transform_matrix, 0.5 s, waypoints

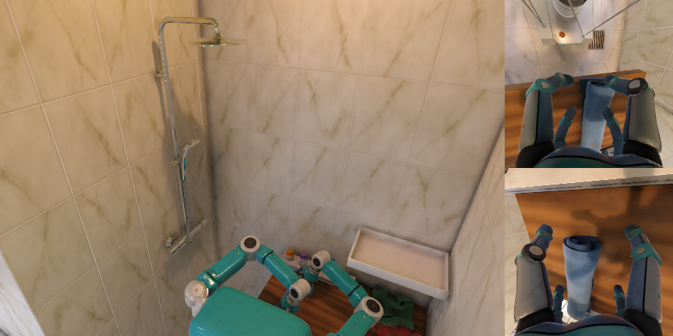R 491 -52 56, 1 34 -94, -70 -67 -24, 126, tips 0 -71 123, 70 0 123, 0 70 123, -71 0 124. L 276 -39 61, 1 28 -96, -70 69 20, 62, tips 0 38 123, 37 0 123, 0 -38 123, -39 0 123. Base. Camera -615 -357 1357, 77 42 -49, 47 -88 0
right matrix: 0.712 -0.703 0.005 0.491 -0.662 -0.668 0.339 -0.052 -0.234 -0.245 -0.941 0.056; gripper: 0.126; thumb: 0.000 -0.071 0.123; index: 0.070 0.000 0.123; middle: 0.000 0.070 0.123; ring: -0.071 0.000 0.124
left matrix: -0.714 -0.700 0.010 0.276 -0.670 0.687 0.283 -0.039 -0.204 0.195 -0.959 0.061; gripper: 0.062; thumb: 0.000 0.038 0.123; index: 0.037 0.000 0.123; middle: 0.000 -0.038 0.123; ring: -0.039 0.000 0.123
base: 0.000 0.000 0.000

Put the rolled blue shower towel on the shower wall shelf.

right matrix: 0.711 -0.703 0.006 0.487 -0.686 -0.693 0.223 -0.053 -0.153 -0.163 -0.975 0.084; index: 0.071 0.000 0.124
left matrix: -0.716 -0.698 0.004 0.271 -0.684 0.702 0.196 -0.007 -0.139 0.137 -0.981 0.094; gripper: 0.072; thumb: 0.000 0.043 0.123; index: 0.043 0.000 0.123; middle: 0.000 -0.043 0.123; ring: -0.043 0.000 0.123
